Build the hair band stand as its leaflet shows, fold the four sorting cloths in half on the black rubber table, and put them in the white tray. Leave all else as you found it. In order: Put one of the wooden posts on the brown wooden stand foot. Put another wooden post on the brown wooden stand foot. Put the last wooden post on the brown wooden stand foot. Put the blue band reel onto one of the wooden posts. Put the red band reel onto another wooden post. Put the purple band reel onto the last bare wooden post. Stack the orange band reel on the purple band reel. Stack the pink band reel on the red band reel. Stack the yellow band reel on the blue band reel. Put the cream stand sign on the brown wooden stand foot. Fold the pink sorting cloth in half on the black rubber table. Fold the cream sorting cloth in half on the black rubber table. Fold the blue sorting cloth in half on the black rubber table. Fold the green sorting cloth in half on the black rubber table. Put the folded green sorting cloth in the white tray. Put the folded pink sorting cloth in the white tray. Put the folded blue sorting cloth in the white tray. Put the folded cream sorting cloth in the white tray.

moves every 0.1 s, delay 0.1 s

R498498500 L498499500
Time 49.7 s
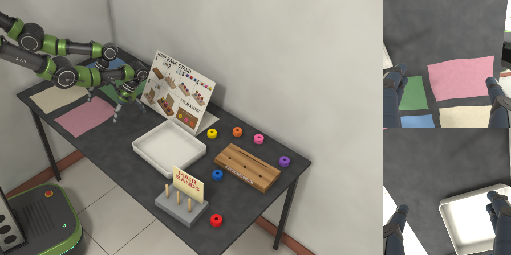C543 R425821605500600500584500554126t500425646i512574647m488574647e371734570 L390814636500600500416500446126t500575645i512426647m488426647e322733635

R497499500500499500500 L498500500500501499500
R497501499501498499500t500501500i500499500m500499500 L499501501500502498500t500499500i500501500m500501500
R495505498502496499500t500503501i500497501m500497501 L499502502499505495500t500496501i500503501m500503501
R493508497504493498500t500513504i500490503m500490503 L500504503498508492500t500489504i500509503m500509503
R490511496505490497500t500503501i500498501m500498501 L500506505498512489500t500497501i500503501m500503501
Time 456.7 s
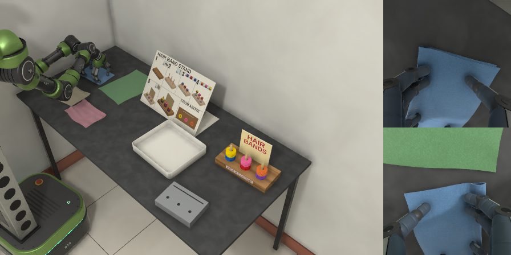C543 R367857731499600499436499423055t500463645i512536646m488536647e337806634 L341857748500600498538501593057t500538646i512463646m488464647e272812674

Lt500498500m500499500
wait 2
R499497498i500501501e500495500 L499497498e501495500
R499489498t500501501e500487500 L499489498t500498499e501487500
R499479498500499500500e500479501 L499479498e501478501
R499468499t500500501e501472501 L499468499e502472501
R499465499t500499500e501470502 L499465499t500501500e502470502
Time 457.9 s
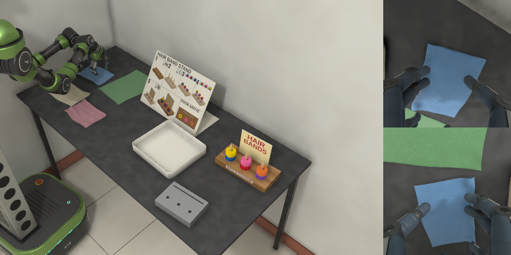C543 R367844731499600499437498422056t500463646i512537647m488536647e337795634 L341844748500600498538502593056t500537645i512464646m488464647e271801674

R500477499e501470502 L500477499e501470501
Re501478502 Le501479501
L499493499
hold
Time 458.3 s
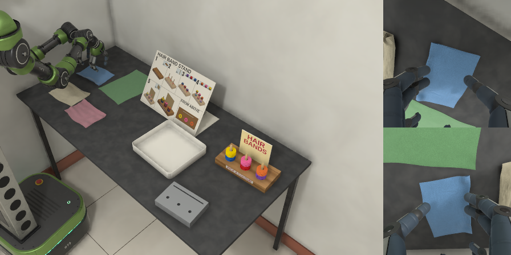C543 R367837731499600499437498422056t500463646i512536647m488536647e337786634 L341837748500600498538502593056t500537645i512464646m488464647e271792674

hold
hold
R499498499
hold
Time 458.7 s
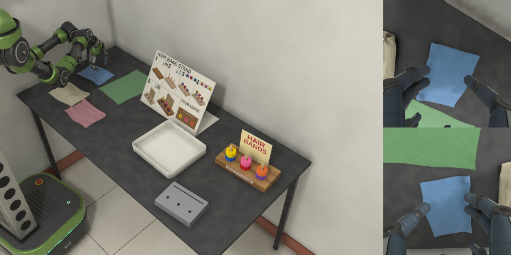C543 R367837731499600499437498422056t500463646i512536647m488536647e337785634 L341837748500600498538502593056t500537645i512464646m488464647e271791674

B500499499
L500499499 B504492489
B509479472
B514467457
B515464454
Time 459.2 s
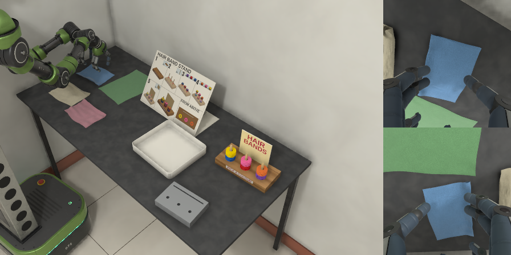C543 R374836727500600498434499425056t500463646i512536647m488536647e343785630 L349836745500600498541502591056t500537645i512464646m488464647e278791673

B513470461
B507483478
hold
hold
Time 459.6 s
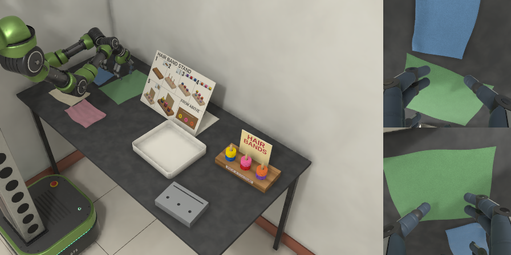C543 R406838710498600499426498433056t500463646i512536647m488536647e360785618 L383837730498600499551502586056t500537645i512464646m488464647e301791668

hold
hold
hold
hold
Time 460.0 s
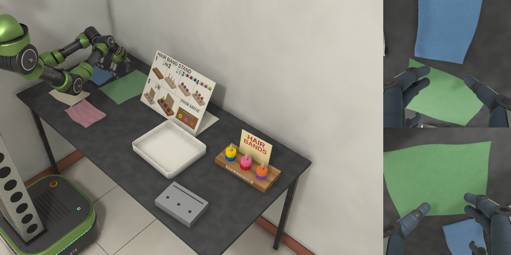C543 R401836712500600499426499432056t500463646i512536647m488536647e359785619 L378836732500600498551502586056t500537645i512464646m488464647e299791668

hold
hold
hold
hold
